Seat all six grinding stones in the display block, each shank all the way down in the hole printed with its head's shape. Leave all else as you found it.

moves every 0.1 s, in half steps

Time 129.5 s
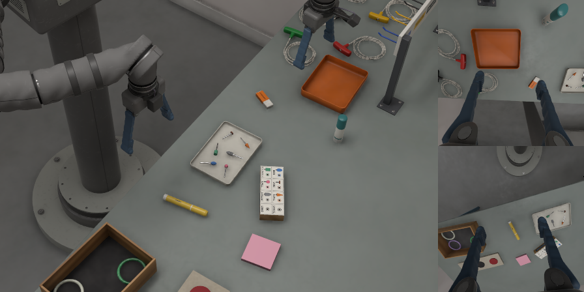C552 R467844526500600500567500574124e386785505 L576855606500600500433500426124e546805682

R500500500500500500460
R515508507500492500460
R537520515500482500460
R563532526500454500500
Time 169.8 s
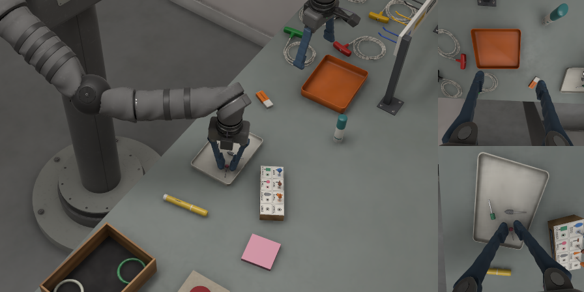C552 R516891537500600500598500483014e433828543 L576855606500600500433500426124e546805682

hold
hold
R500502500
hold
R500502500500500500497
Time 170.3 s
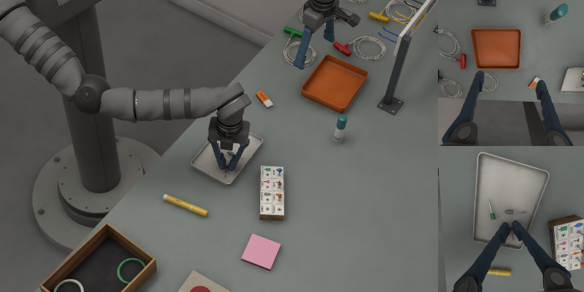C552 R516891537500600500598500483008e433828543 L576855606500600500433500426124e546805682

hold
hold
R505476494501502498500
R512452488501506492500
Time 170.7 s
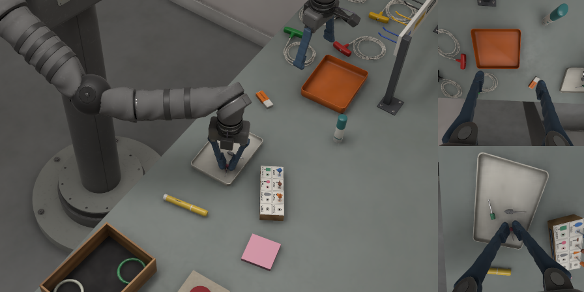C552 R517890536500600500598500482007e433828543 L576855606500600500433500426124e546805682

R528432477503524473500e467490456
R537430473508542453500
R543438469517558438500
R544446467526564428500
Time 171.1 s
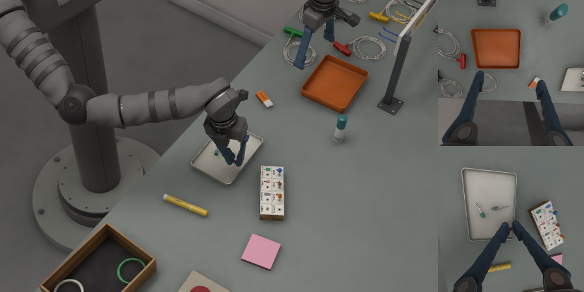C552 R522880532525597502589478460008e426828535 L576855606500600500433500426124e546805682

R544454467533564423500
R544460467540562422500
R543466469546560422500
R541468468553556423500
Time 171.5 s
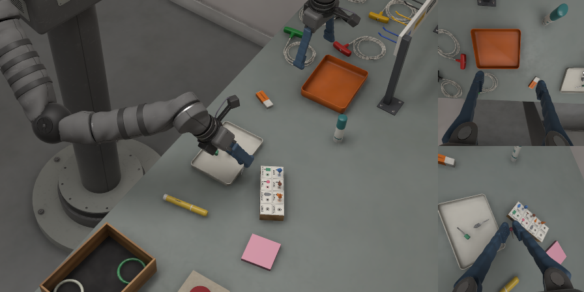C552 R529874528563578507557461428008e409841532 L576855606500600500433500426124e546805682

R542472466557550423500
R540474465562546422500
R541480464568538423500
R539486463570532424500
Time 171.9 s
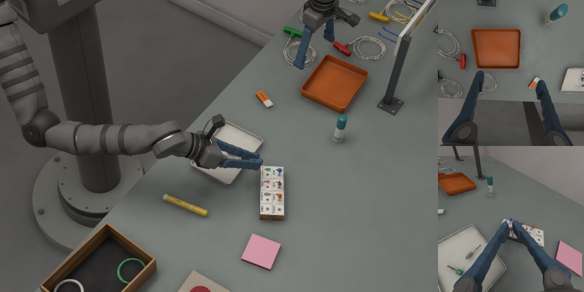C552 R536869523590543510523474406008e399854539 L576855606500600500433500426124e546805682

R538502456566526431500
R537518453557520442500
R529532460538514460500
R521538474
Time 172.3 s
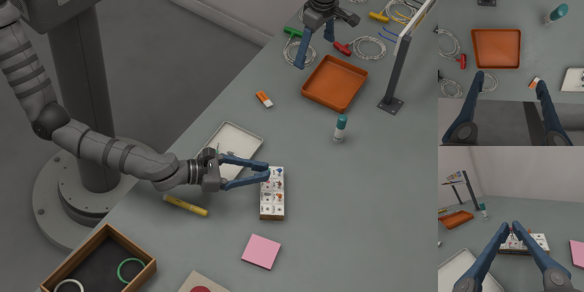C552 R542872517599513510510498401008e403860549 L576855606500600500433500426124e546805682

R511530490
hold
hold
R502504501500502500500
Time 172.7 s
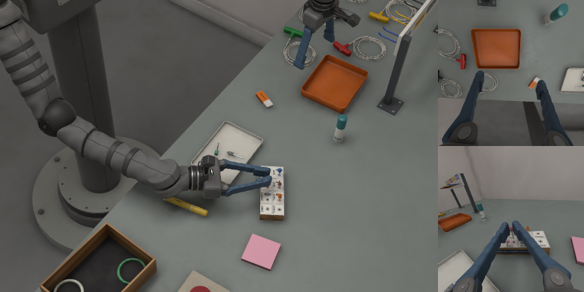C552 R542874516599510509509499400008e406861552 L576855606500600500433500426124e546805682

R500502500
hold
R500500500501500503500
R502498501501500512500
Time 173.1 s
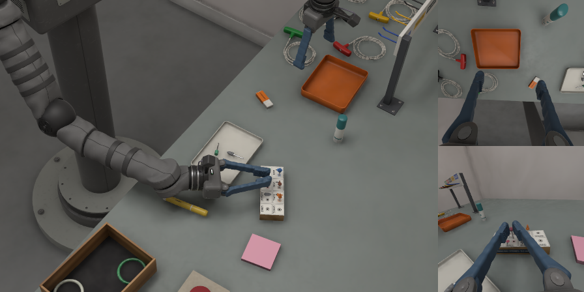C552 R542875516599510508508500400008e406861553 L576855606500600500433500426124e546805682

R503498499501500522500
R502500501501500527500
R499506497501500527500
hold
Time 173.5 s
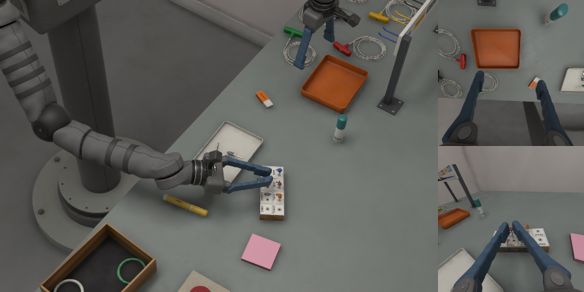C552 R543875516597523508508501400008e404858546 L576855606500600500433500426124e546805682

R498504499500500511500
hold
hold
R500500500
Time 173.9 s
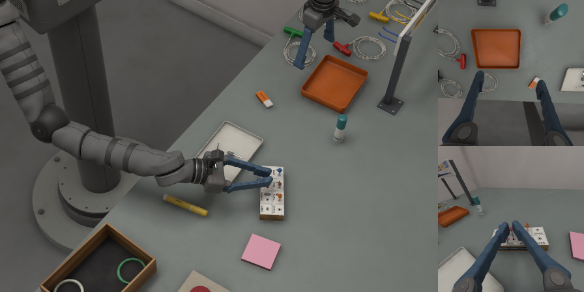C552 R543875516596526508508501400008e403856544 L576855606500600500433500426124e546805682

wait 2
R500502500
R500504500498500499500
R502506501
R502506501
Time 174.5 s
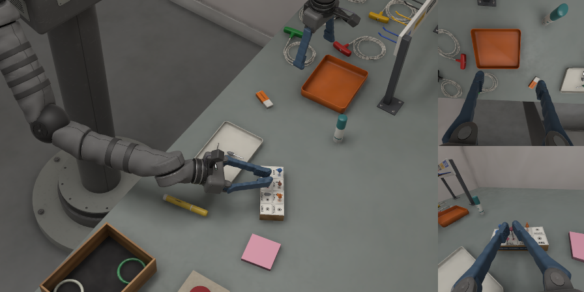C552 R543876516596526508508501400008e403857544 L576855606500600500433500426124e546805682

R500506500
R500506500
R500508500
R500510500
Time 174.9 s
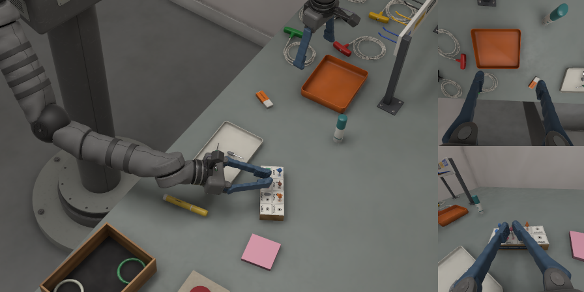C552 R543877516596526508508500400008e404857545 L576855606500600500433500426124e546805682

R500512500
R500514500
R500514500
R500514500
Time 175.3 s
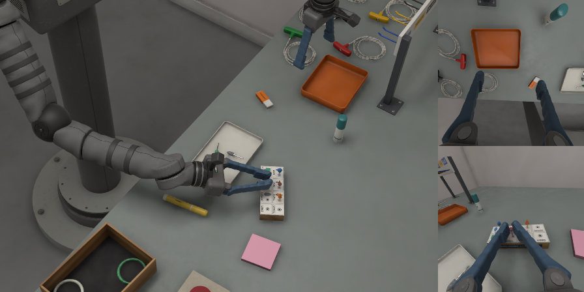C552 R543879516596526508508501400008e404857546 L576855606500600500433500426124e546805682

hold
hold
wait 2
R500500500500500500511
hold
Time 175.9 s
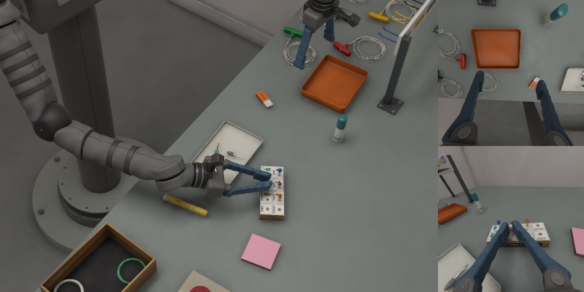C552 R543880516596526508508500400008e404857546 L576855606500600500433500426124e546805682

hold
hold
hold
hold
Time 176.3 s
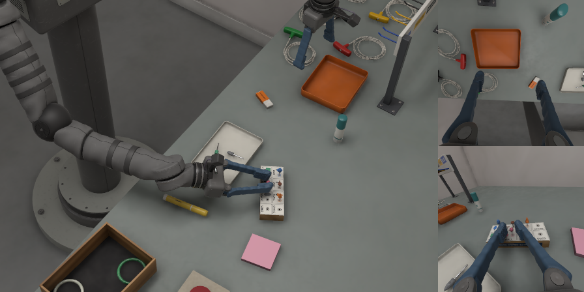C552 R543880516596526508508500400019e404857546 L576855606500600500433500426124e546805682

R494490504495498502500
R481472513487496505500
R469462525465488515500
R461466537433476527500
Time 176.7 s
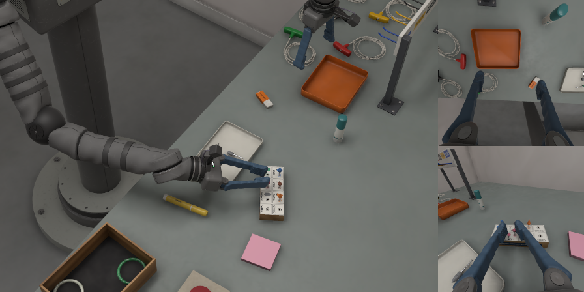C552 R540876518595531508512490401019e401857544 L576855606500600500433500426124e546805682

R463478543407462537500
R466492542392450543500
R467500538391440547500
R468504536392432550500
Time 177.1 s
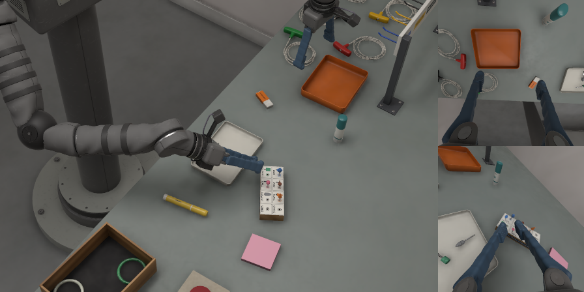C552 R535874525583556507543446428019e398851535 L576855606500600500433500426124e546805682

R469506534398422550500
R469508534404414553500
R469510534410406554500
R471512535419400553500
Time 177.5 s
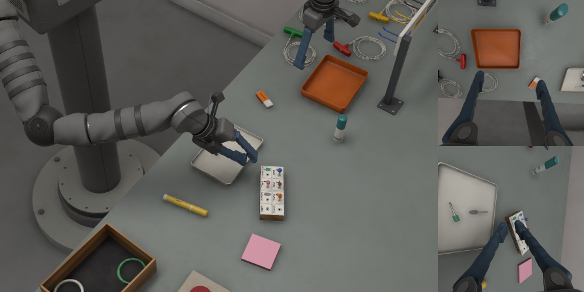C552 R530876531561579504579439489019e406838528 L576855606500600500433500426124e546805682

R470512537427394555500
R470514537435390556500
R469516539446386557500
R468518541454382558500
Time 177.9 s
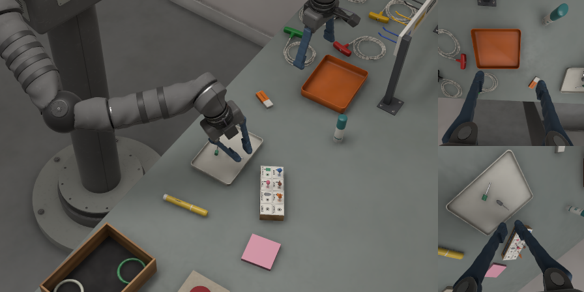C552 R525878537534594501578471556019e419826528 L576855606500600500433500426124e546805682

R469524543464386554500
R470532548475396550500
R471540544484420539500
R480544535493450525500
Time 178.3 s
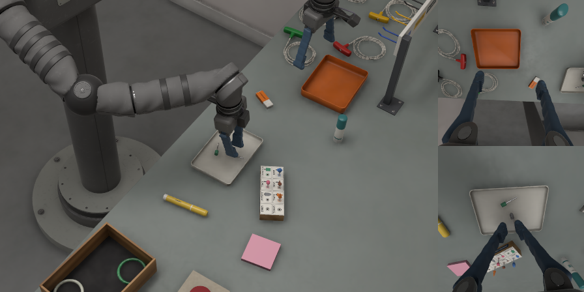C552 R521883544509600499541497591019e431820536 L576855606500600500433500426124e546805682

R486538522496476514500
R492526512
R498512505
hold
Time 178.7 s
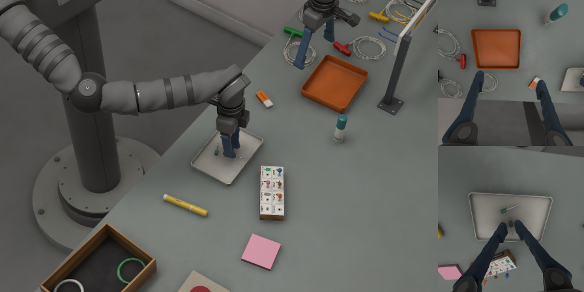C552 R519887546505600498535500594019e433821539 L576855606500600500433500426124e546805682

hold
hold
R500510500500506500495
R500520500500510500500
R500526500
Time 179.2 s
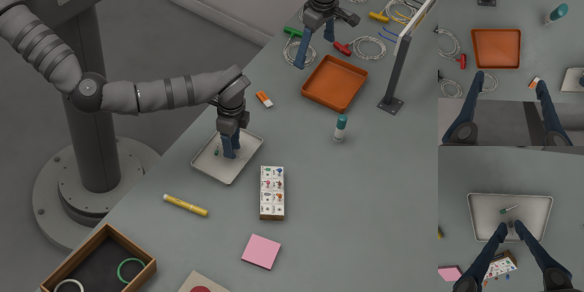C552 R519889546505600498537500593019e433822539 L576855606500600500433500426124e546805682

R500522500
R500516500
hold
hold
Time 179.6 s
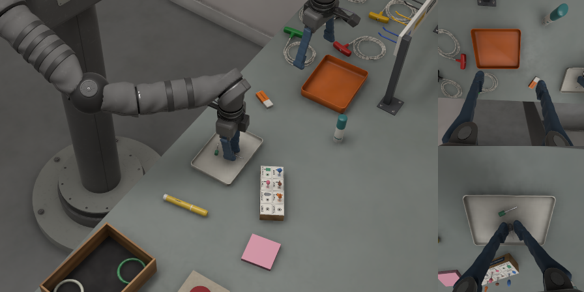C552 R519891546504600498539500592014e433823540 L576855606500600500433500426124e546805682

R500504500500500500493
hold
hold
hold
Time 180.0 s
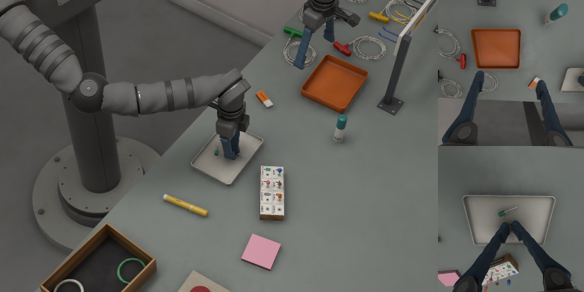C552 R519891546505600498539500592008e433823540 L576855606500600500433500426124e546805682

R498502499500500500497
hold
hold
hold
R505478489501504498500
